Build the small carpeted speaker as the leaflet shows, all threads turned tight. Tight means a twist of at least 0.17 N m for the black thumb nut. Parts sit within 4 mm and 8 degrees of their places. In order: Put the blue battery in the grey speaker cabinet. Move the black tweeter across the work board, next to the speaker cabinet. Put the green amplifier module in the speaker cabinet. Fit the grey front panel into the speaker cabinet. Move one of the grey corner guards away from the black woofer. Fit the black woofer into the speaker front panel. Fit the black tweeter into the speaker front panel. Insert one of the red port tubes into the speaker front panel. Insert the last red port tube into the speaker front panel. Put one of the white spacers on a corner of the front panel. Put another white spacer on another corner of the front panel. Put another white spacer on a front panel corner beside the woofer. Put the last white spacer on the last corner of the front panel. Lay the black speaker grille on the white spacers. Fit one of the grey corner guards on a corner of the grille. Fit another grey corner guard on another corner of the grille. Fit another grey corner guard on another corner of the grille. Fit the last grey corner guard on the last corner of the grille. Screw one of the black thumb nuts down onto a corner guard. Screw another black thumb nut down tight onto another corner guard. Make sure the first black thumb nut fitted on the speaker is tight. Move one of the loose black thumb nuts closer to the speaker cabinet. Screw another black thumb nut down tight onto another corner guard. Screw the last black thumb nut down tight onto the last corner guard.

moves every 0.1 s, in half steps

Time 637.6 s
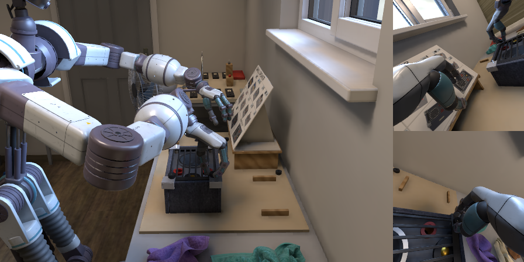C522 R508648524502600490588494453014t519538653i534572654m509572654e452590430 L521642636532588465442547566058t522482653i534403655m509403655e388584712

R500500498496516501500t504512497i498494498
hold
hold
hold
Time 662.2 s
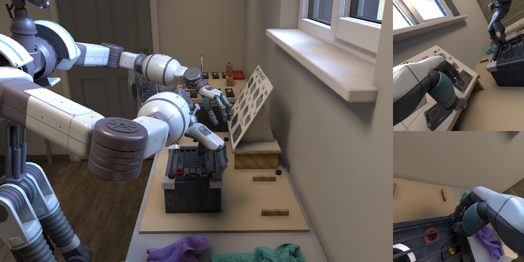C522 R507648524504600498579496439018t520539653i534577655m508576654e453586432 L520642635532588465442547566058t522482653i534403655m509403655e388584712

R500496502500494502500t500499500i500501500m500501500
R500488502500490502500i500501500m500501500
R500482500500466500500t501496500i500504500m500504500
R500482498500436500500t501496500i500505499m500505499e466462438
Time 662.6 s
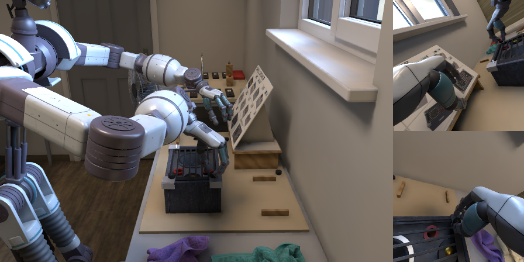C522 R508646525504600498589496454023t521536653i534580655m508579654e452584429 L521642636532588465442547566058t522482653i534403655m509403655e388584712

R499488496500410500500m501505500e447456415
R498494493500396500500i500502500m501502500e432462407
R498500493502396500500
R499500496502402500500e441468432
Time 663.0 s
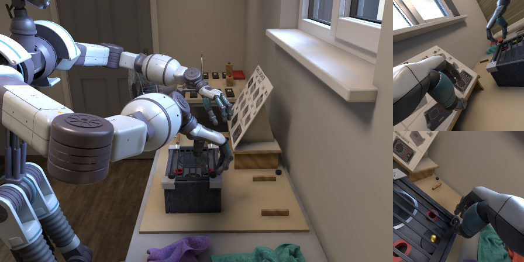C522 R507645524504600499597496524028t521534653i534583655m509582654e441576412 L520642635532588465442547566058t522482653i534403655m509403655e388584712

R503500497504414501500
R502500499503426503500
R503500497502438500500
R502498499502448500500e494472492
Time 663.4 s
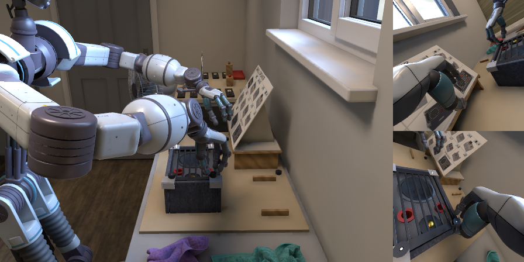C522 R507645524504600501573496568028t521534653i534583655m509582654e435570405 L521642636532588465442547566058t522482653i534403655m509403655e388584712

R503498497502456500500
R502500499501462502500
R500504498501464502500
R502500499501464502500
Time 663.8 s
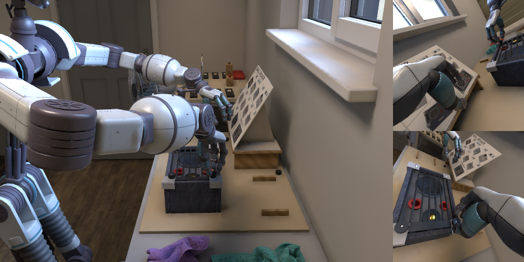C522 R508645524502600503551496586028t521534653i534583655m509582654e435566405 L520642635532588465442547566058t522482653i534403655m509403655e388584712

R502498499500462500500
R500500500500460500500
R500502500500456502500e517514516
R502500500500448502500
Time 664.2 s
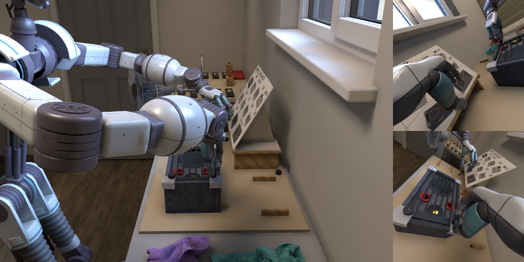C522 R508644524501600503522497597028t521534653i534583655m509582654e437568407 L520642635532588465442547566058t522482653i534403655m509403655e388584712

R504500501500434500500e527548533
R504500501500420500500
R502502499500406502500
R504500501498396501500
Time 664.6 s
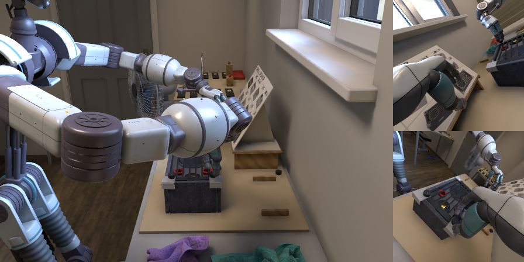C522 R508644523500600505462496592028t521534653i534583655m509582654e444577417 L521642635532588465442547566058t522482653i534403655m509403655e388584712

R503500503496390501500e574508601
R503500503496388501500e574492609
R501502502496388501500e569474610
R501508502494390500500
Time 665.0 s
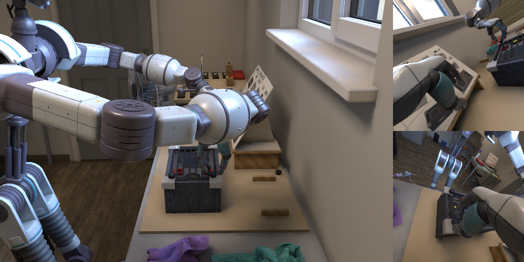C522 R508645524498600504407496536028t521534653i534583655m509582654e458577437 L521642636532588465442547566058t522482653i534403655m509403655e388584712

R502512500494398500500e547482592
R500518502494412500500e536468577
R502514500494440499500e526454554
R502508499494468499500e515460532
